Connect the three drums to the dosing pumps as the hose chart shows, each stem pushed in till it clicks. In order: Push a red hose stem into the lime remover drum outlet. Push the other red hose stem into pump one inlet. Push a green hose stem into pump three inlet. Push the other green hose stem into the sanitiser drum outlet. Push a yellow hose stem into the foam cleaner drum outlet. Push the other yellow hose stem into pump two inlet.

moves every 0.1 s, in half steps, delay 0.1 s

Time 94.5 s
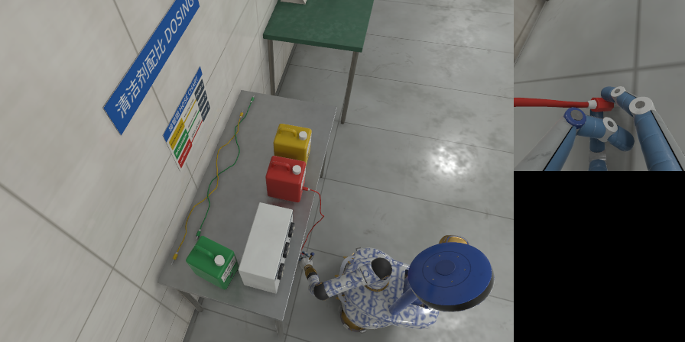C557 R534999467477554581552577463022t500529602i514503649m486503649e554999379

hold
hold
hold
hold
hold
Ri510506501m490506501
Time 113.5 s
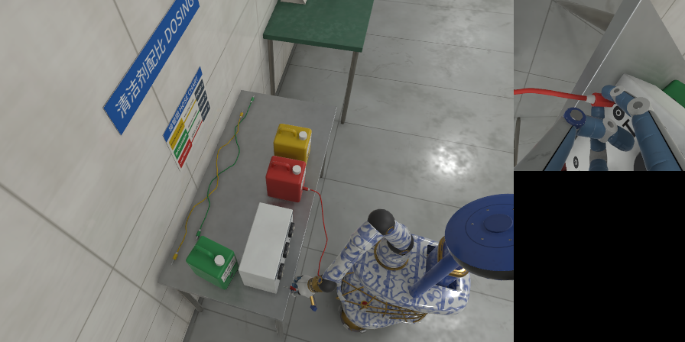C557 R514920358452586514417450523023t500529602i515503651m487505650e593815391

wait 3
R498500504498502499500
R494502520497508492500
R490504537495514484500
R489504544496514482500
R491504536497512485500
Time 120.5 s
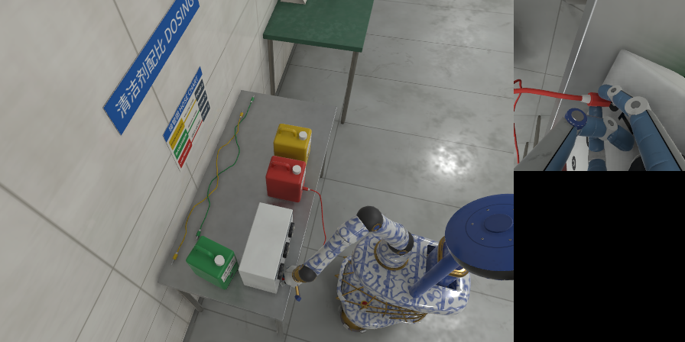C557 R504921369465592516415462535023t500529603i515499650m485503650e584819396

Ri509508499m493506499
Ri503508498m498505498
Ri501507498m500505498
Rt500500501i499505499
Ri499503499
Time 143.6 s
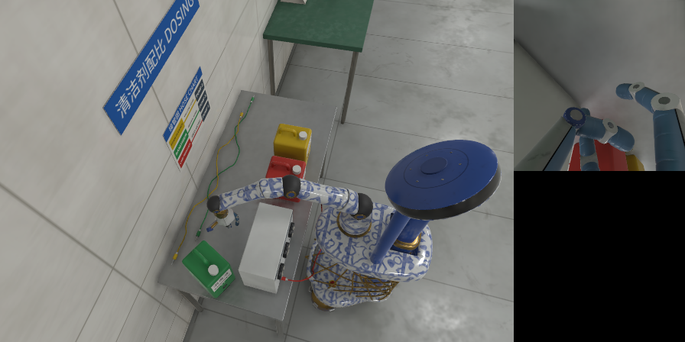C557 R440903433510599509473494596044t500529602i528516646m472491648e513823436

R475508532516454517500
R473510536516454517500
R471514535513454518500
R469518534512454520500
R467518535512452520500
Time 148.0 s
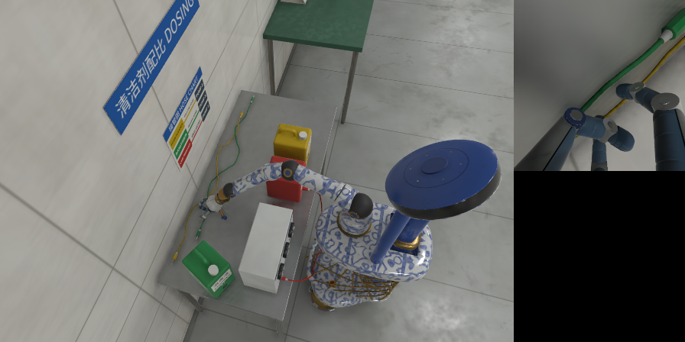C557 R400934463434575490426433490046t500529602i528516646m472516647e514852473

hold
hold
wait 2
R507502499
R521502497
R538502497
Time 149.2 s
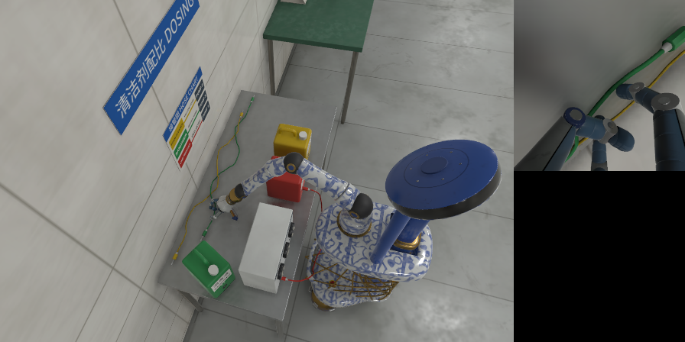C557 R415935462434574490427433490046t500529602i528516646m472516647e518837472

R564502494
R564502494
R564502494
R564502494
R556502495
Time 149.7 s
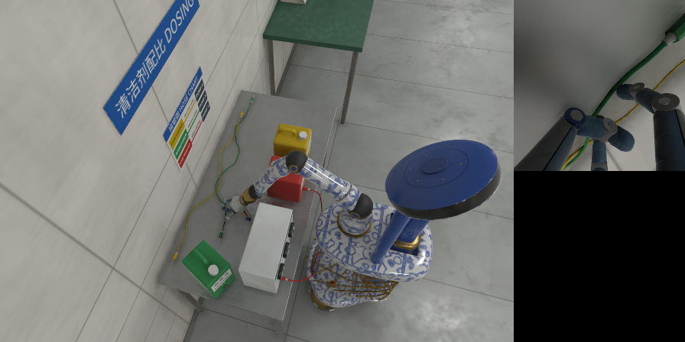C557 R432935460434574490427433490046t500529602i527517646m472516647e521823465

R545502496500500500500
R529500497
hold
R503500499
hold
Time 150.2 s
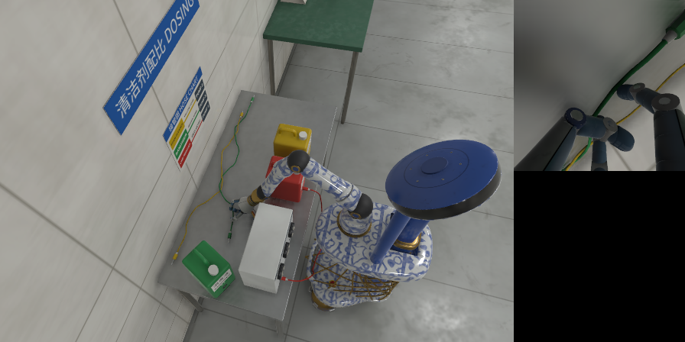C557 R440935460433574490427433490046t500529602i527517646m472516647e522818462

hold
hold
R496476498500490496500
R493456492500478491500
R492450489503470490500
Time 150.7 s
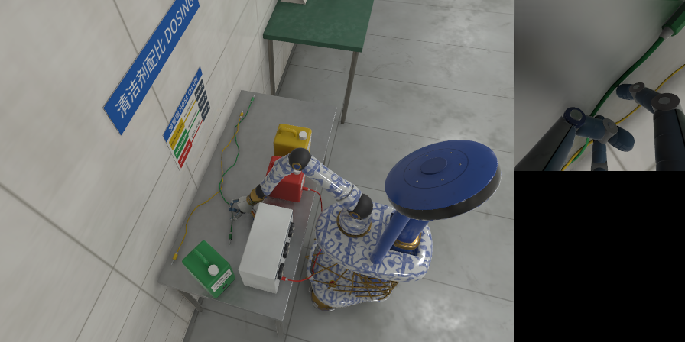C557 R440932459436576487426434486046t500529602i528516646m472516647e524817465

R488448487504466493500e578566647
R484442487505462494500e569592634
R486446479504454493500e542598593
R488458467502448492500
R490470459501444494500
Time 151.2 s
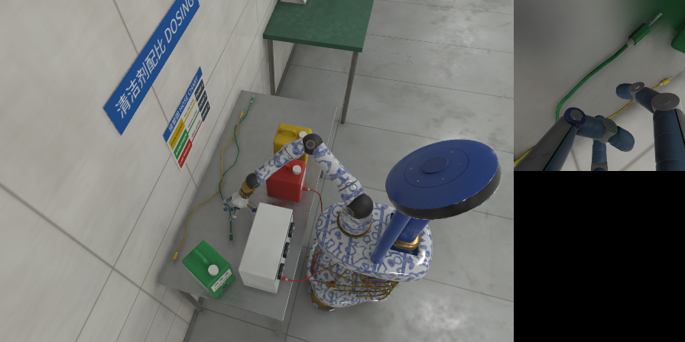C557 R437919454449581471430442458046t500529602i528516646m472516647e539832493

R493480456503444495500
R493490456505446494500
R493498456505446494500
R492506458505446496500
R494512463505448498500
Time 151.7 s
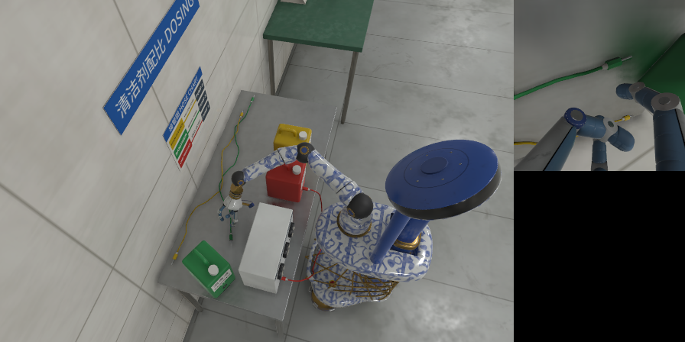C557 R436916442473585454456447427046t500529602i528516646m472516647e532847493

R493518470504450500500
R493520478503458499500
R493518487503470499500e468534466
R496512494503480499500e479524476
Re488510487
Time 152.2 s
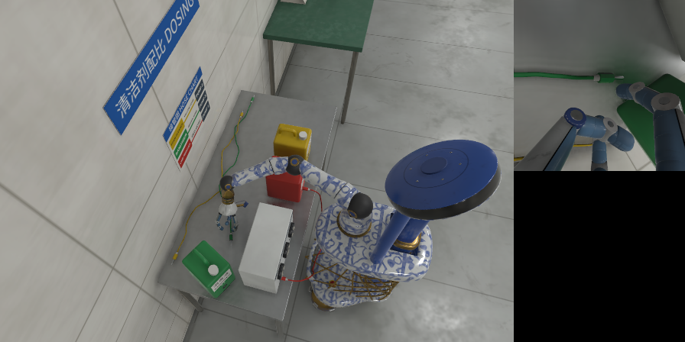C557 R435921436492586450485450415046t500529602i528516646m472516647e520856482

hold
hold
hold
R502508492500492500500
R504516484499484502500
R503524477499476502500
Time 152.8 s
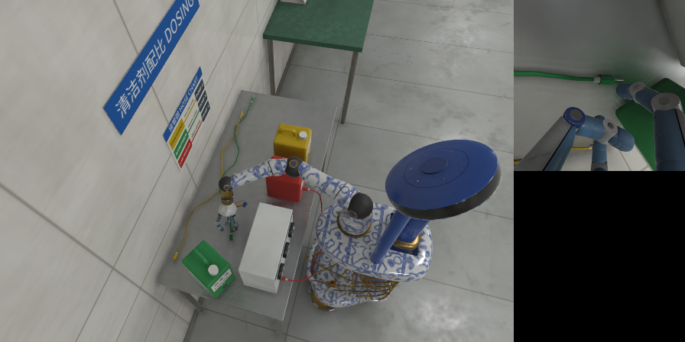C557 R435922435494587450489450414046t500529602i528516646m472516647e519858480

R503528477502474501500
R504534479502480501500
R503536486500488500500
R502530492500494500500
R501524494500496500500
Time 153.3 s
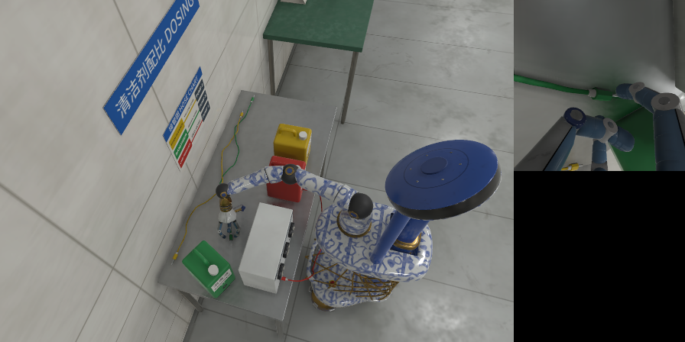C557 R436930430503587450505450414046t500529602i528516646m472516647e514863474

hold
hold
hold
R500500500i491495501m508495500
Ri491495502m509495502
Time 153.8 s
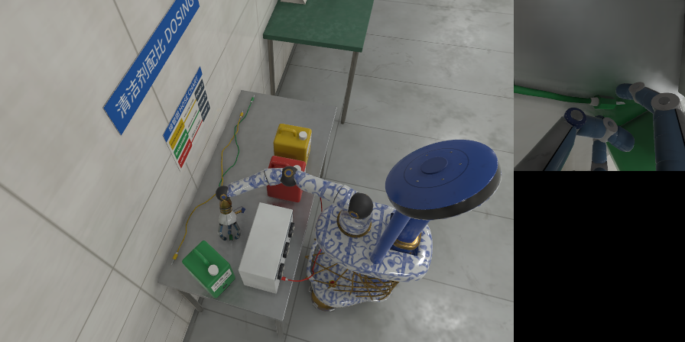C557 R437933429504587450507450414046t500529602i528516646m472516647e514865473

Ri491495502m509495502
Ri491495501m509495501
Ri489494499m512493499
Ri488493498m512493498
Ri489493497m511494497
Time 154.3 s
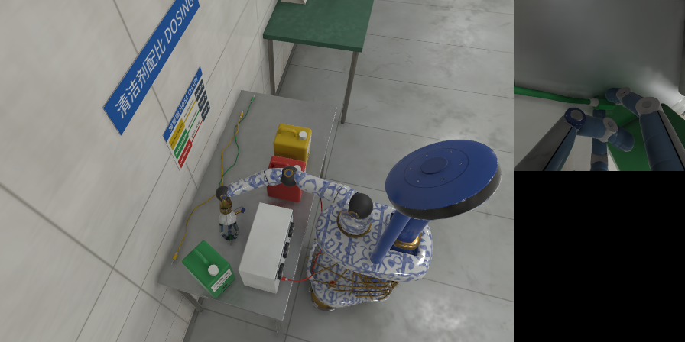C557 R437933429504587450507450414026t500529602i515509649m485508649e514865473

Ri486493496m516492494
Ri484493494m516493493
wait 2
Ri484496494m516495494
R499502502
R499492502
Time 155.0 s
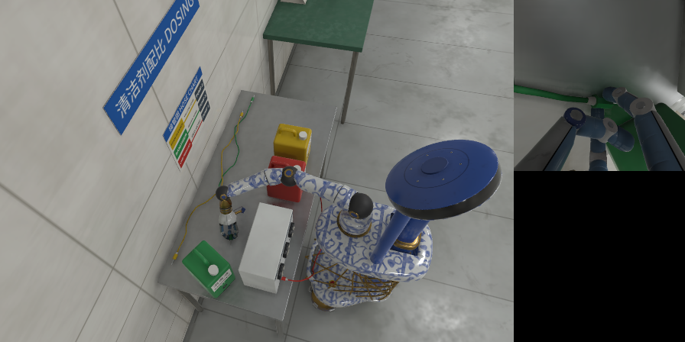C557 R437932429504586450507450414023t500529602i514505650m486505650e514865473

R499478502500502500500
R500460500
R503448499498504499500
R501436498496504500500
R501424498494504499500
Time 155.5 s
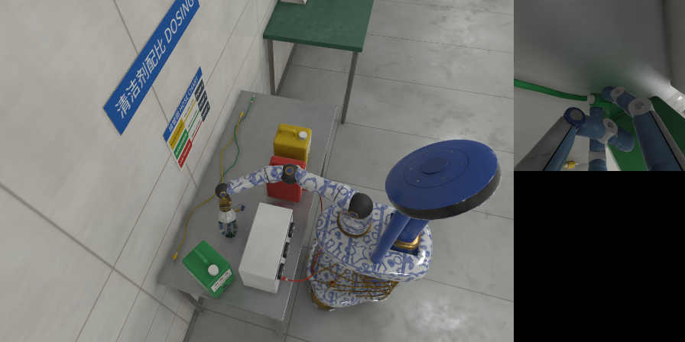C557 R437925429503586450505450414023t500529602i514504650m486503650e515860474

R503412499491506500500e511468514
R504402500487508500500e513466518
R504390500482508500500e516466517
R505382498479508498500e516464513
R507382499476508499500e517472515
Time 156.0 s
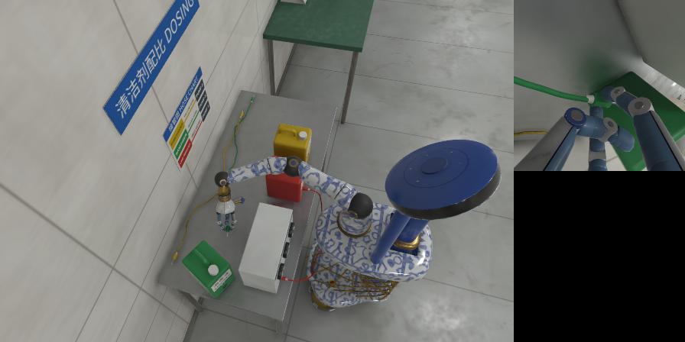C557 R437901429499581442500442419023t500529602i514504650m486503650e518851478

R508382502472508502500
R510382503468508502500
R510380503465508502500
R512380504463508502500
R513382505462510503500e525494526
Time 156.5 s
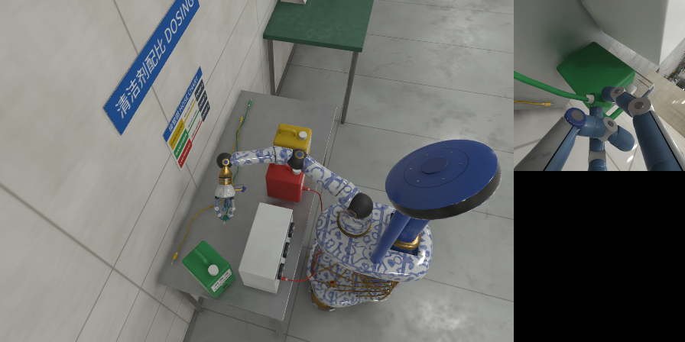C557 R439869429493564424495423436023t500529602i514504650m486503650e523844483

R513384505462510505500e524502528
R515382505460510504500
R517382506459508506500
R519382507459508506500
R521382508461508507500
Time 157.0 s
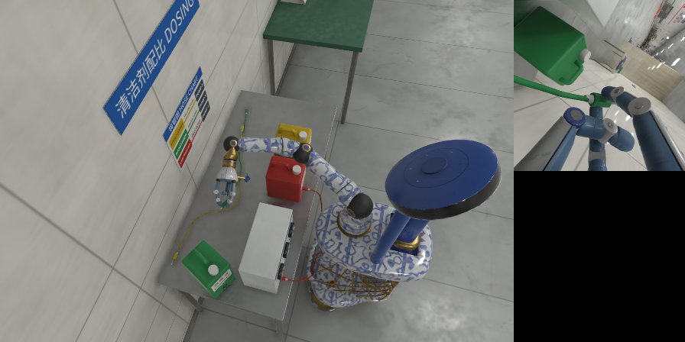C557 R443838430484536408494407465023t500529602i514503650m486503650e530842489

R522382509460510509500
R522384509461510510500e526510524
R523384512464510509500e521510520
R523384512464508509500
R525384513466508510500
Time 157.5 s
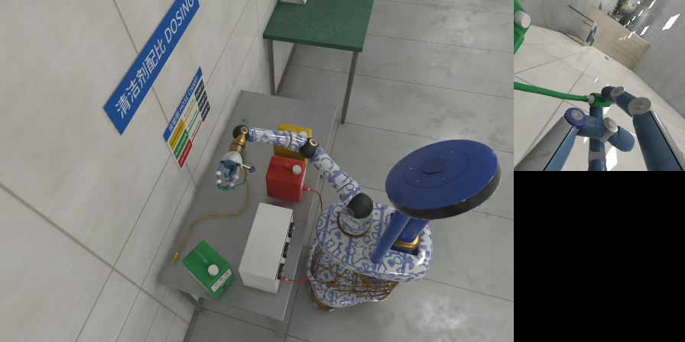C557 R448806432474503403500400497023t500529602i514503650m486503650e537841495

R524386510469508509500
R523386512470510510500
R523394512473508509500
R521402511476508508500
R515414510478508507500
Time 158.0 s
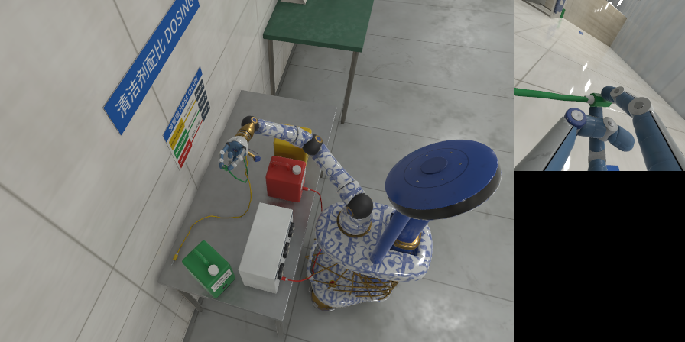C557 R455776435468477408508403522023t500529602i514503650m486503650e541838497

R516424508483506507500
R514438507486504506500
R511448505489504504500
R506460505492504503500
R505472503494504504500
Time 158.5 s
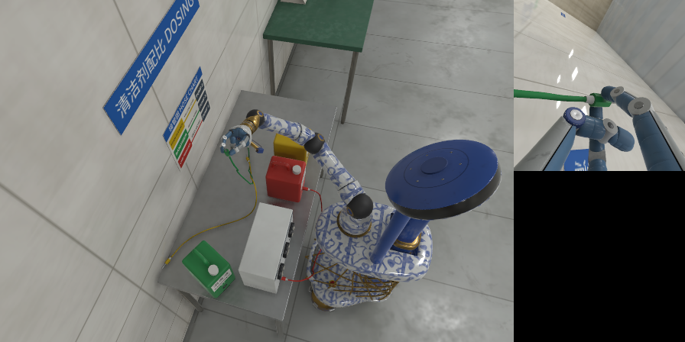C557 R458757438465463414514407534023t500529602i514503650m486503650e542833496

R504484502495502502500
R502494501
hold
hold
hold
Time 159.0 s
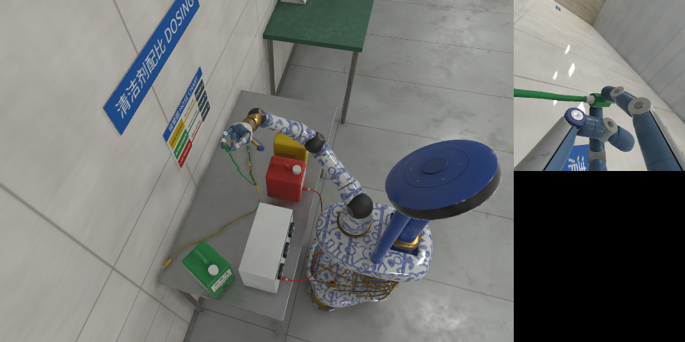C557 R459753438465460416516409537023t500529602i514503650m486503650e542832496

hold
hold
hold
hold
hold
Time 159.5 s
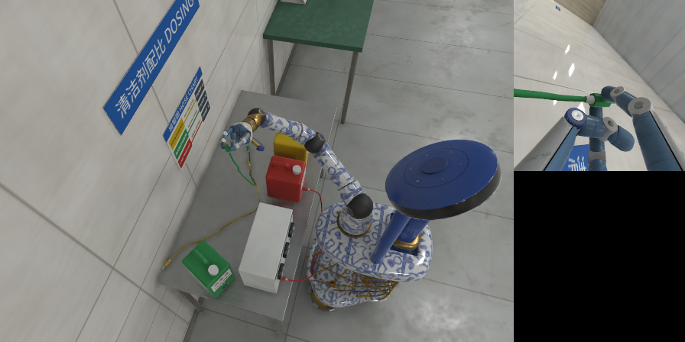C557 R459753438465459416516409537022t500529602i514503650m486503650e542832496

B494498500
B484494500
B473490500
B464487500
B455484500
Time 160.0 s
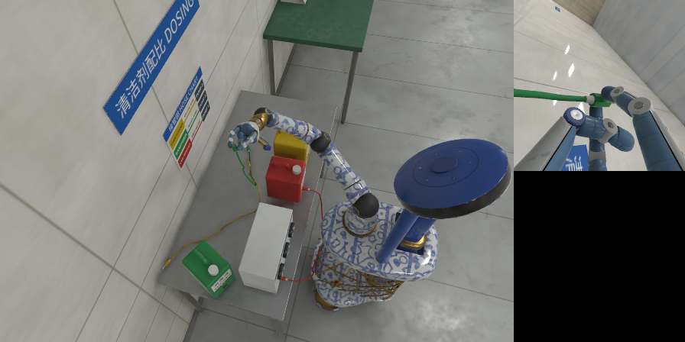C557 R468753439465459416516409537023t500529602i514503650m486503650e549832496

B448482500
B443480500
B441479500
B442479500
B444480500
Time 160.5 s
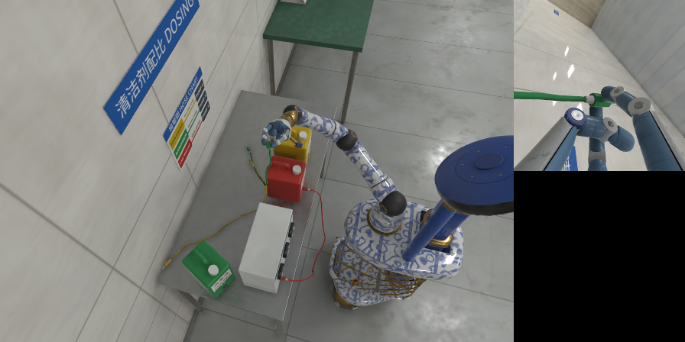C557 R498753440465459416516409537023t500529602i514503650m486503650e577832497

B450482500
B456484500
B465487500
B475491500
B487496500
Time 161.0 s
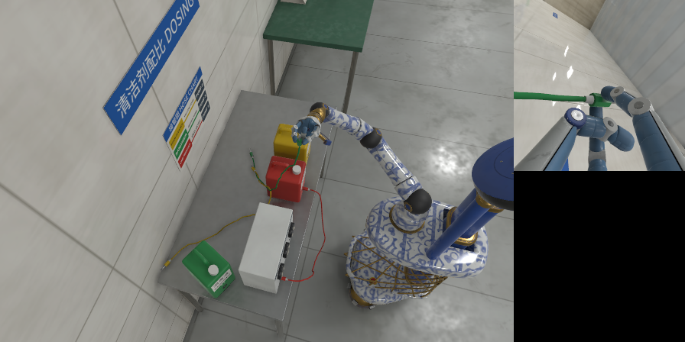C557 R522753442465459416516409537022t500529602i514503650m486503650e604832499

hold
hold
hold
hold
hold
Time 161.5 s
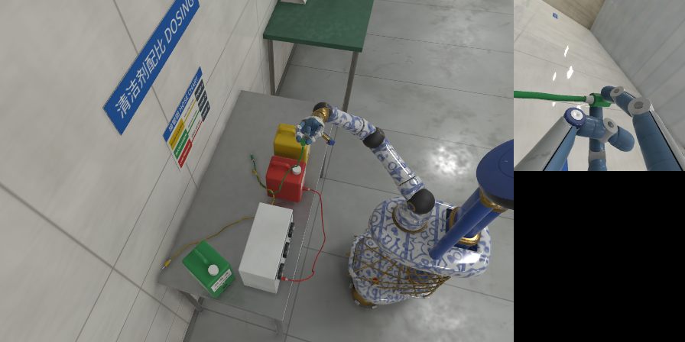C557 R524753442465459416516409537023t500529602i514503650m486503650e607832499

hold
hold
hold
hold
hold
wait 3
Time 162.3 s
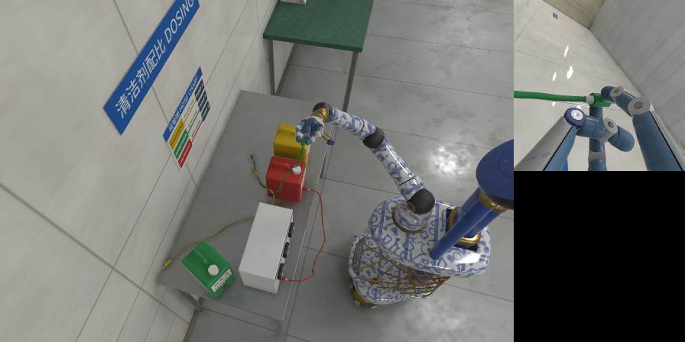C557 R524753441465459416516409537023t500529602i514503650m486503650e607832499

hold
hold
hold
hold
hold
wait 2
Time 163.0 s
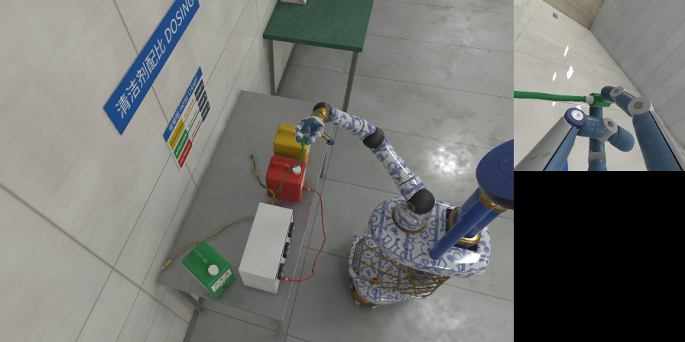C557 R524753441465459416516409537023t500529602i514503650m486503650e607832499

R503512499503502499500
R504528500504502497500
R508544502506504496500
R509556500509506496500
R513572500512506495500
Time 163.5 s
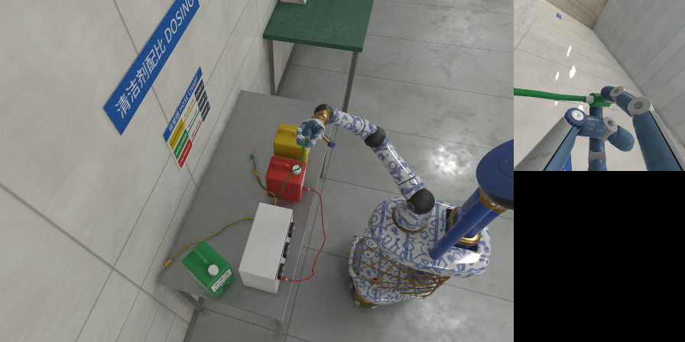C557 R525758441463462415515407535022t500529602i514503650m486503650e610835502

R515586501514508494500
R516600499517508493500
R520610497521510490500
R520616497522510489500
R521618497522510489500
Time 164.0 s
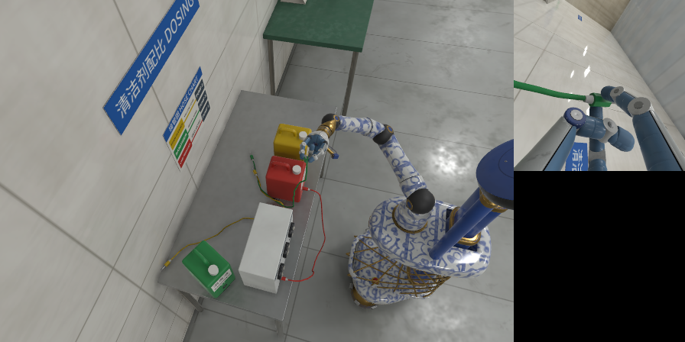C557 R528782441454475415512403522023t500529602i514503650m486503650e623843511

R520618497522510487500
R519616494521510486500
R520616492522510484500
R520618492523510485500
R519616489524512483500
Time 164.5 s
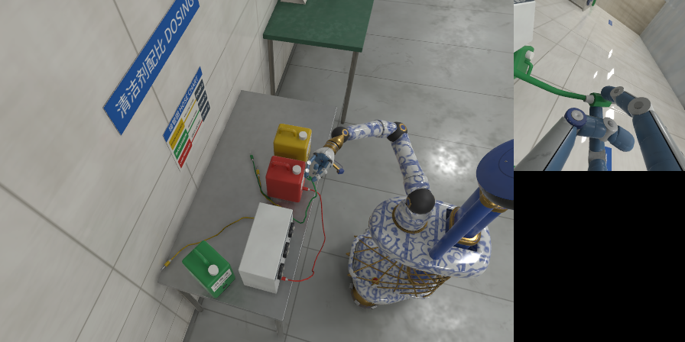C557 R533814440444496418502400504023t500529602i514503650m486503650e640846516

R518616487524512483500
R515614483523514480500
R514616480524514479500
R514614476524516479500
R512614472524518479500
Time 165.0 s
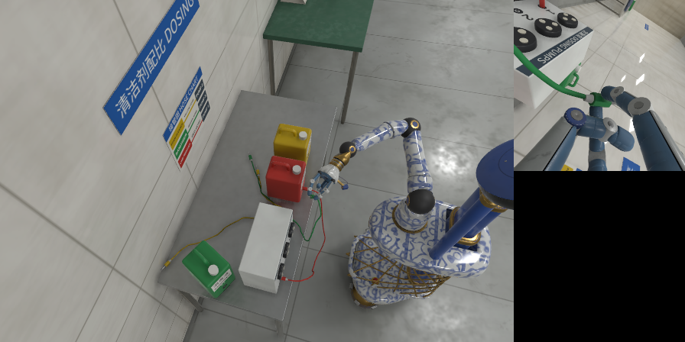C557 R537846436436521426486402484022t500529602i514503650m486503650e652838515

R507614468524522474500
R506612462525524472500
R502610456523526472500
R499608453523530469500
R494600450522534471500
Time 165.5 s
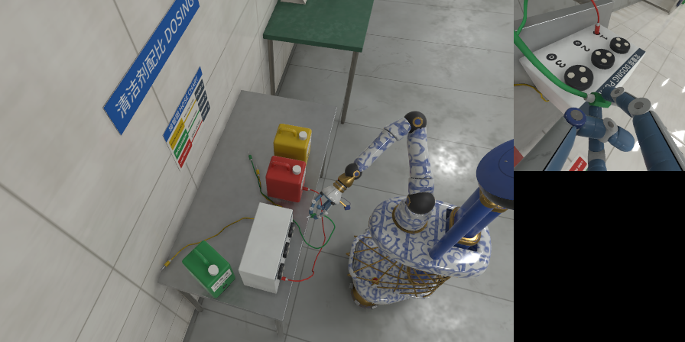C557 R539876427431549446461413471023t500529602i514504650m485502650e644809499

R491588448519536472500
R487576451515536474500e399446336
R484568452514538473500e413474353
R482562455511540474500e424490363
R479558453510542476500e434502365
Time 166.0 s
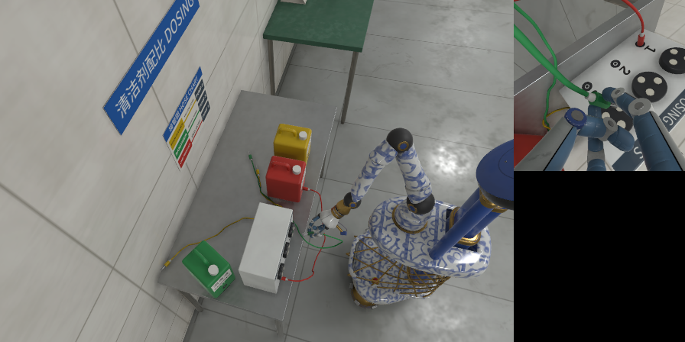C557 R536901416434571475433430477022t500529602i513505650m485500650e616791461

R478552460506544479500e442512381
R478548464504544479500e449522398
R479540471502540483500e457526422
R479534476500538487500
R482526482500532491500
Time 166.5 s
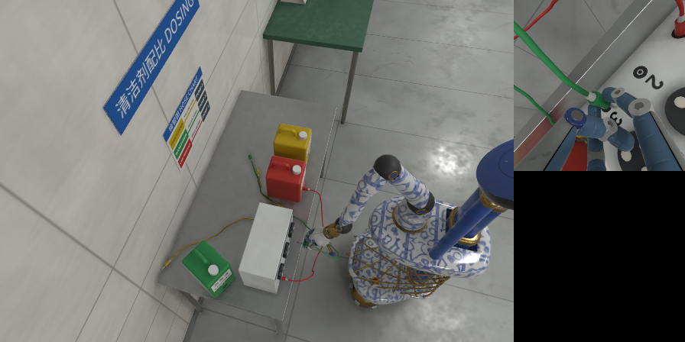C557 R531914407444583501417444503022t500529602i513505650m485500650e601795435

R485520490499526493500
R488514494498520495500
R491510495500516496500
hold
R499502497
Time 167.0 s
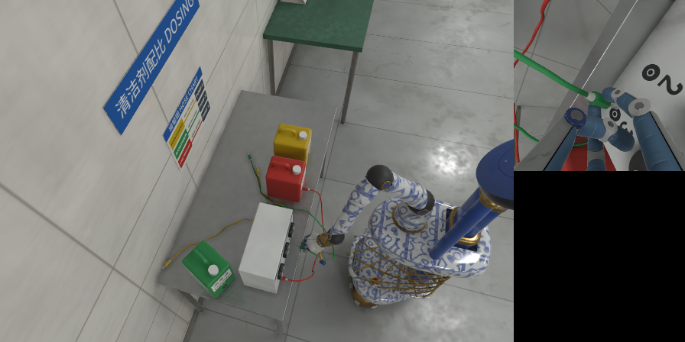C557 R527920405451586513417450522022t500529602i513505650m485501650e595800429

hold
hold
R496500516499492497500
R494502533496484494500
R494502542496478494500
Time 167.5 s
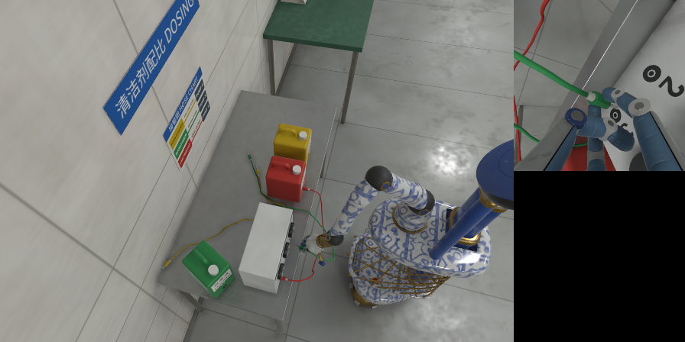C557 R526920406452587513416450521022t500529602i513505650m485500650e594800430

R495504540496478494500
R496504534496482494500
R495502527498486495500
R497500514499492497500
hold
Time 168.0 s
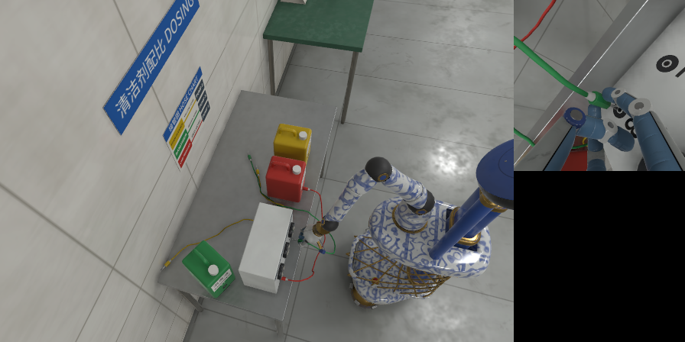C557 R525921415456590503411456508022t500529602i513505650m485500650e595799438

hold
R497500501501498498500
R496500500
R493500501
R492500503
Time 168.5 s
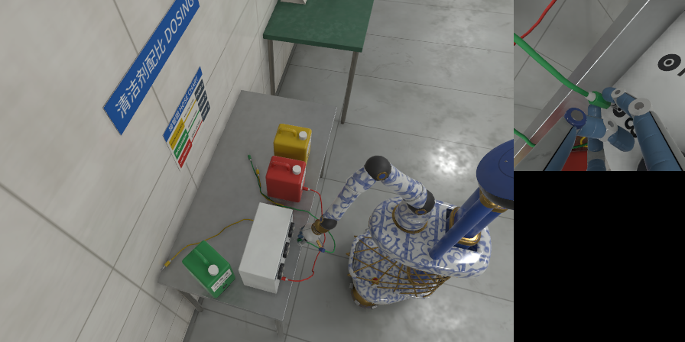C557 R525921416457590502410457506023t500529602i513505650m485500650e595800440

R489500504
R487500504
R487498504
R488498505
R492500503
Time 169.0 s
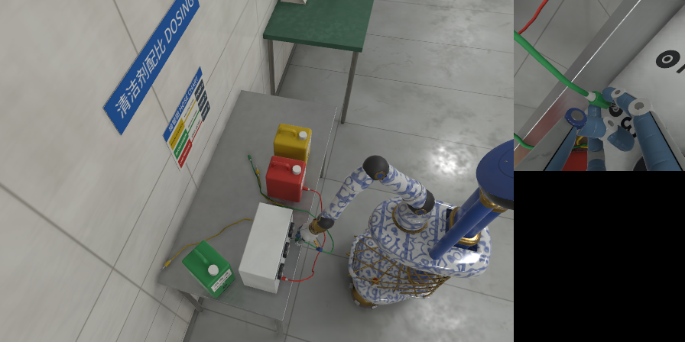C557 R522921416457590502410457506022t500529602i513505650m485500650e594801441

hold
hold
R500498500
hold
hold
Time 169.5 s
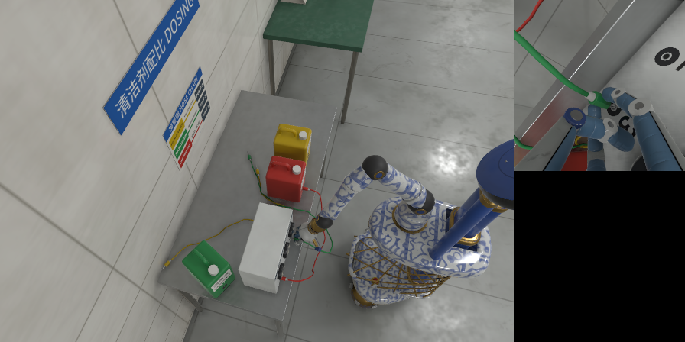C557 R521921417457590502410457506023t500529602i513505650m485500650e593802441

hold
hold
hold
hold
hold
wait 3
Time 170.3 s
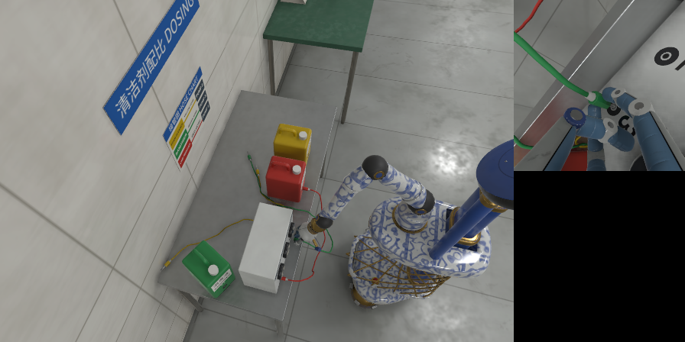C557 R520921417457590502410457506023t500529602i513505650m485500650e593802441

hold
R497500501
R495500502
R489500504
R487498504
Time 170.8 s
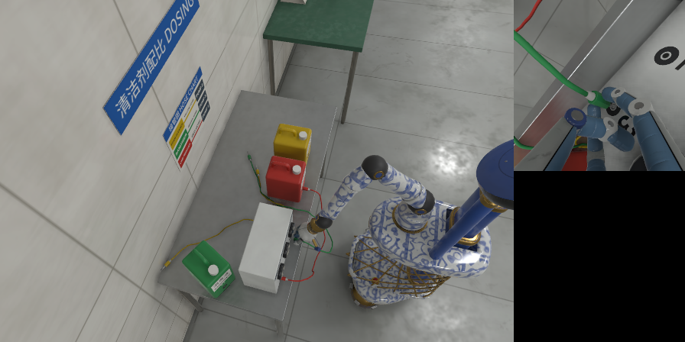C557 R520921417457590502410457506022t500529602i514504650m486499649e593802442

R484498505
R484498505
R487500504
R487500504
R492500503
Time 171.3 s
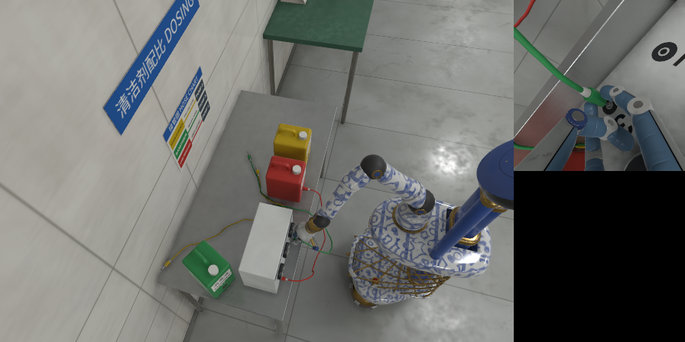C557 R518921418457590502410457506022t500529602i515502650m488494647e592803443

R497500501
hold
R497500501
hold
hold
hold
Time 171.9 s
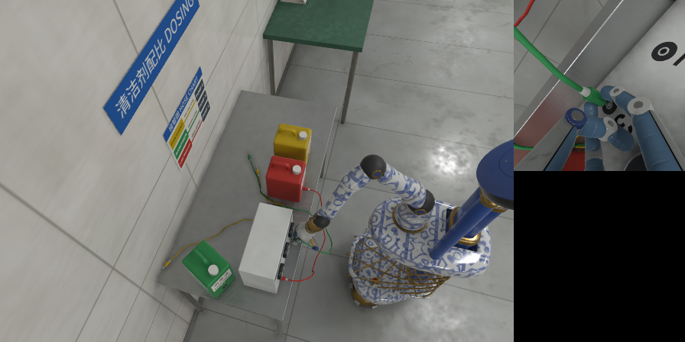C557 R518921418457590502410457506022t500529602i514502650m488494647e592803443

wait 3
R498498504
hold
R494498504
R488500505
R484500505
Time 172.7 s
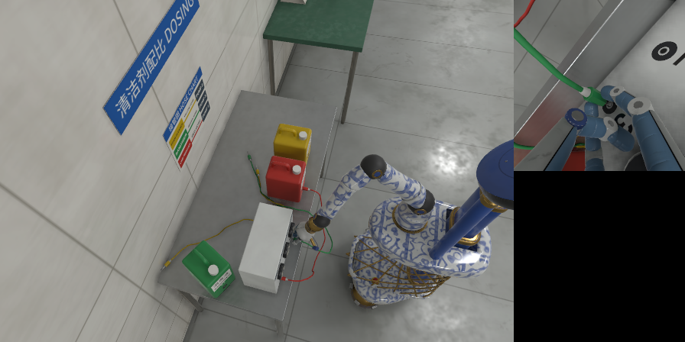C557 R518921418457590502410457506022t500529602i515502650m488494647e592803443

R481500506
hold
hold
R500502500
R505502498
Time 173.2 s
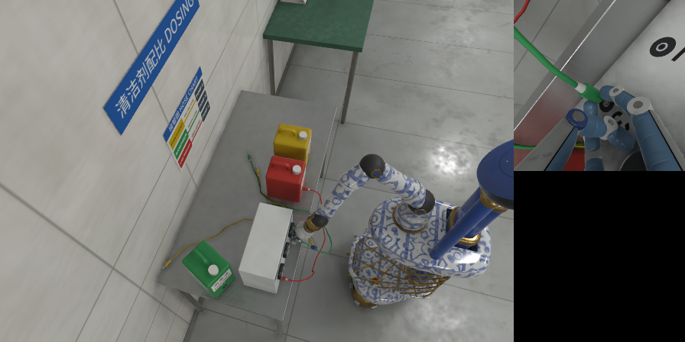C557 R516921418457590502410457506021t500529602i514501650m490493646e591804445

R505502498
hold
hold
hold
Ri511506501m491505500
Ri509505499
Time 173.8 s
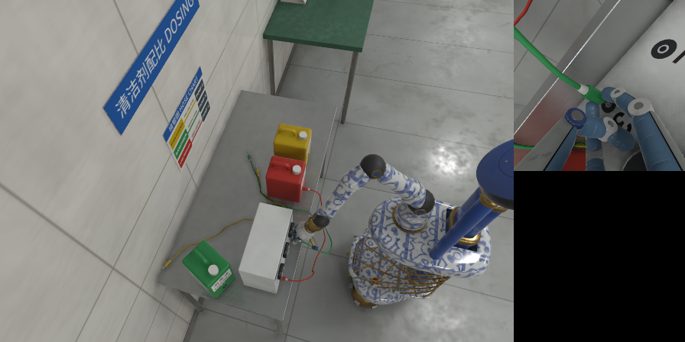C557 R517921418457590502410457506021t500529602i513504650m489496647e592803444

Ri509505499m491505500
Rt500500499i508505500m491506499
Rt500499499i503504499m492510500
Ri501503498m496510500
Rm499509501
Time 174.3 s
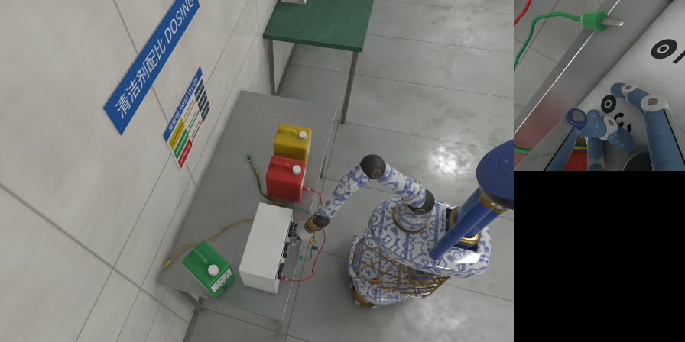C557 R517921418457590502410457506037t500528601i524512649m477506647e592804444

Rm500510500
Ri500501499m501515500
Rt500501501m500519500
Rm499520501
Rm497521502
